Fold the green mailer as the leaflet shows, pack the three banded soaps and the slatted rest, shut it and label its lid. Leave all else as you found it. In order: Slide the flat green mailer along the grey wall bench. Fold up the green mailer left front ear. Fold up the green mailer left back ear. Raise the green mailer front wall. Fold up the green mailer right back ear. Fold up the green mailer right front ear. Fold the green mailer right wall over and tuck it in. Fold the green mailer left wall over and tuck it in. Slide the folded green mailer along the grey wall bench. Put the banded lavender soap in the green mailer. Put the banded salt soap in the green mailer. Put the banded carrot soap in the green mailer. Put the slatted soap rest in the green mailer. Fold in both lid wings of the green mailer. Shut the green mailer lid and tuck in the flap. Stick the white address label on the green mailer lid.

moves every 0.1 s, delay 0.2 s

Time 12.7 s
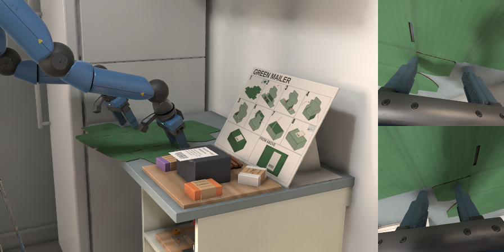C516 R492628639529587540438485577049e408548582 L442628702543587523439510579080e343561665

R474506481499508502500 L491506495498506501500
R472506482499508502500 L491506494498506501500
R472506483499508503500 L490506494497506501500
R474506484499508503500 L490505494497506501500
R475506486499507503500 L491506494497505502500
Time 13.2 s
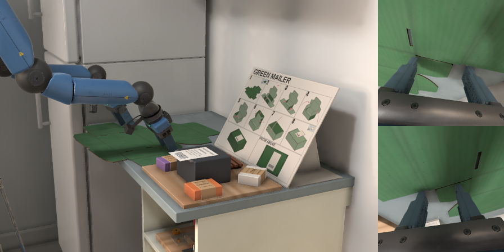C516 R483628631535586537448485584050e394558575 L441628701546587518450509586080e340562665

R478506488499506503500 L492506495498504502500
R481506490499505503500 L492506495498502502500
R487504493 L493504496497501502500
R492502496 L494501497
R495494497 L495493498
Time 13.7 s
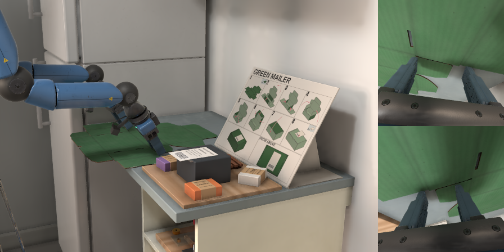C516 R475628626539586533456485589050e383563570 L439628700548587513458509590080e338563665

R497485499 L497485499
R499485500 L500486500
hold
L501499500
hold
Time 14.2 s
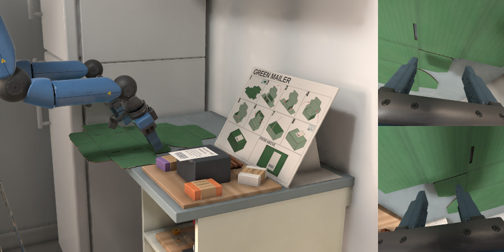C516 R473623625537587532457485589050e381563569 L438623699546588511458511590080e337563664

hold
hold
R493498500502513510538 L485496490497500501508
R485497501504527520500 L470492481493500501500
R481497505504531523500 L465493479491501501500
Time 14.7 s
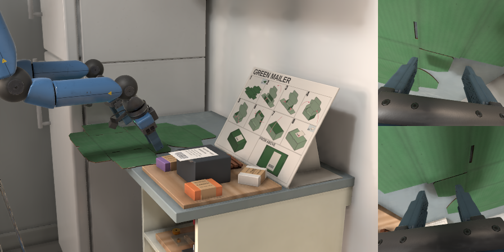C516 R473624625535588532460483590050e381563570 L438623699546588511458511590080e337563665

R479499508504531523500 L465495479491501502500
R479499511505531523500 L464498479491501502500
R478499513505531523500 L463500479492502502500
R477499516504530523500 L461503479492502502500
R476499518504530523500 L461506480492501502500
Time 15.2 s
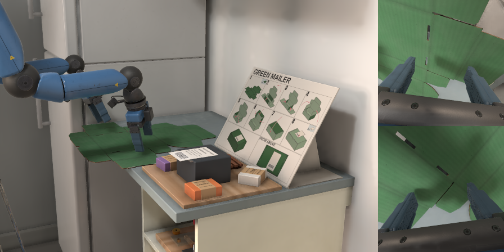C516 R462622629511596526528472592088e386561574 L418620687543590495459525588088e321566659

R476499520505531523500 L468508483493501502500
R474500521505530523500 L476511487494501502500
R473500523505527522500 L485519490497501502500
R473502525506523519500 L493524492499501501500
R474508526507513513500 L500519492
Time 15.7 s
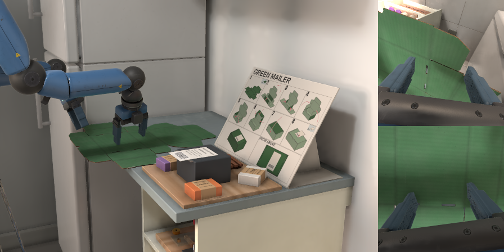C516 R448622640486593535581491557088e389559577 L401625678540590483459534585088e307566652

R477514525508504507500 L503510491
R486517515506501503500 L502499493
R495517504 L500491497
R500510500 L501488498
R499509499 L502488498
